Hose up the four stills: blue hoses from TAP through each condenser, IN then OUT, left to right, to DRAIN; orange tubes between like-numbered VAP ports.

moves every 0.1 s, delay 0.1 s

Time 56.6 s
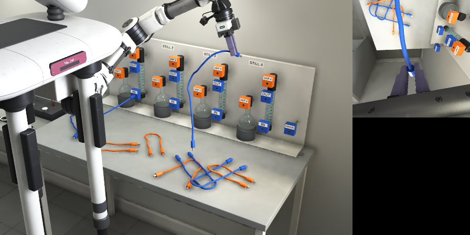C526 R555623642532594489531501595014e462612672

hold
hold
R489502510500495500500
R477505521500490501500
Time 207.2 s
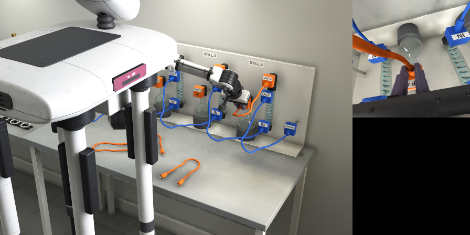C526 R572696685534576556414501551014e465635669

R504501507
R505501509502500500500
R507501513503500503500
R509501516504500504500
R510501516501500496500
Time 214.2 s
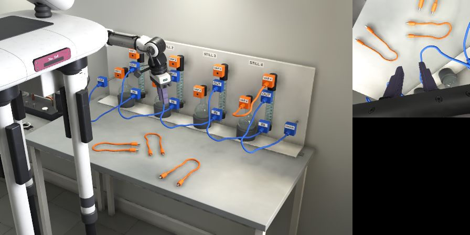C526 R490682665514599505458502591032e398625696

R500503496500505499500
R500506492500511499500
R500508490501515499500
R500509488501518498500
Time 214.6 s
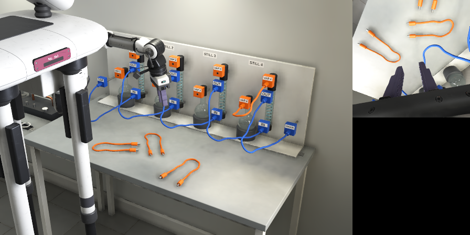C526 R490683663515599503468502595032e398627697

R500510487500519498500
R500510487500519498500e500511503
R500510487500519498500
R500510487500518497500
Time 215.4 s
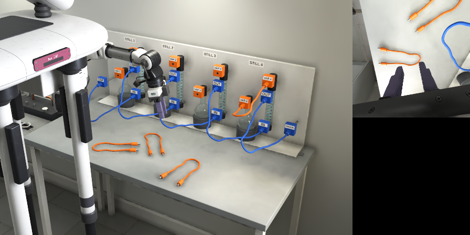C526 R490692652522597494524501597032e399638700

R500510487499519498500
R500510487499519498500
R500510487499518498500
R500510487499518498500
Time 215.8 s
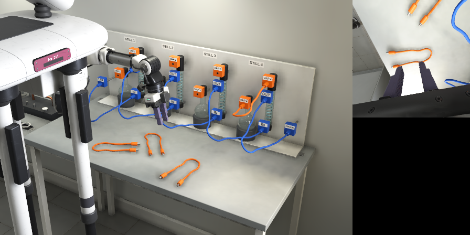C526 R490696646522597486551501586032e400644701

R500510487499519498500
R500510487498519499500e507511501
R499510487498519499500
R499510487498518498500
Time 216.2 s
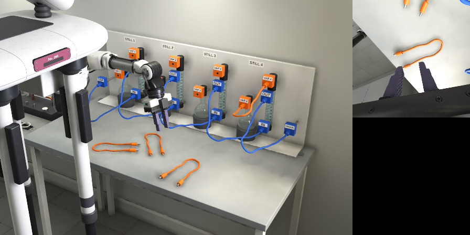C526 R490701641519596478573501568032e403650701

R500510487498518498500
R500509487498519499500
R500510487499519499500
R500510488498518499500
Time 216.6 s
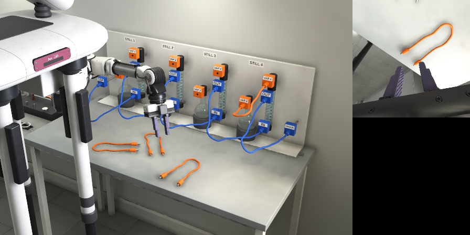C526 R490705635514595471589501545032e406656701

R500510488498518499500e513507499
R500510488498519500500
R500511489498519500500
R500511490498519500500
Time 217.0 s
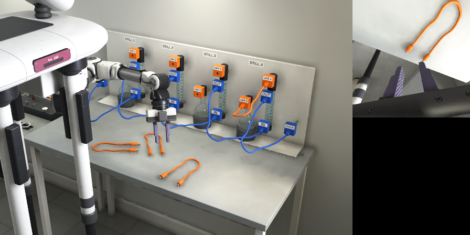C526 R490710630506594465598500518032e412660701

R499512490498519500500
R500512491498518500500
R500512493498518500500
R500513494497519500500e513508497
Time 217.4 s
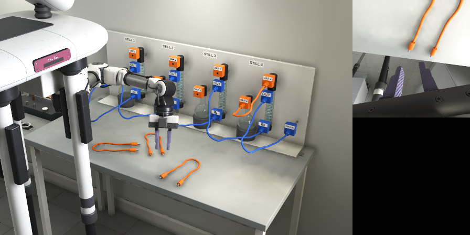C526 R490715626496593462600500490032e419666700

R499514494497519500500e515505496
R500514495498518501500e516506496
R500514497499518501500
R500515498498519501500
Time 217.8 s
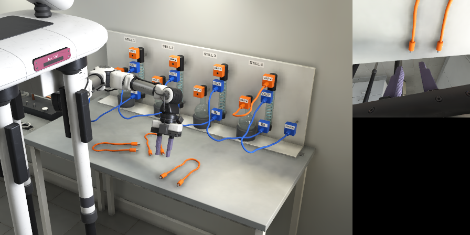C526 R490721623484591462593500463032e425669699

R500516498498519501500
R500515499498518501500
R500513499499516501500
R500511500499512500500
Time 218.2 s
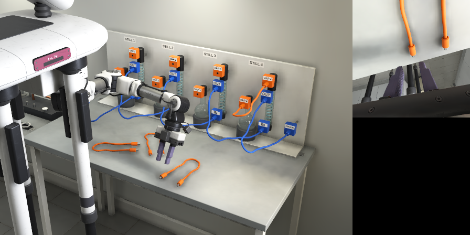C526 R490728623473590465579500438032e432673696

R500506500500507500500
R500502500
hold
hold
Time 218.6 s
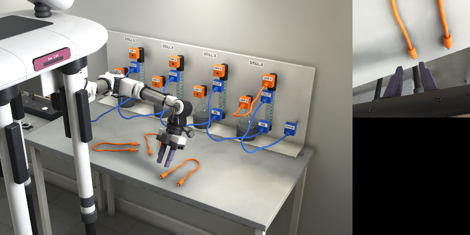C526 R490730623470590468573500432032e436674695

hold
hold
hold
R501500500
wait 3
R501509498500498500500e500502500
R502518496500496500500e499507499
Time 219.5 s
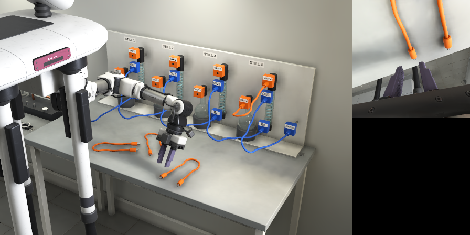C526 R490730623470590467573500432032e436674695

R502523496500496500500e499510498
R501523497500496499500
R500519499
R500513500
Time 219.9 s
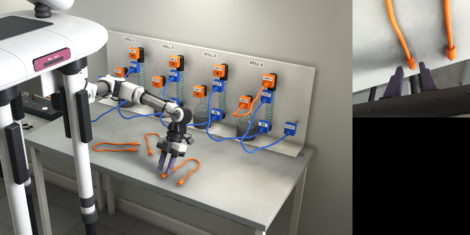C526 R491739621472590466577500436032e435678694

R501507500
hold
hold
R500502500501500500468
hold
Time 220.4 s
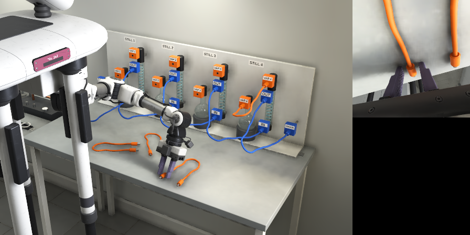C526 R491742621472590465577499436032e435680694

hold
hold
hold
hold
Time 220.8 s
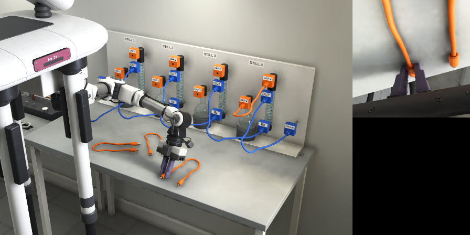C526 R491742621473590466577499436014e435680694

hold
hold
R500487501500498500500
R501471502501495499500
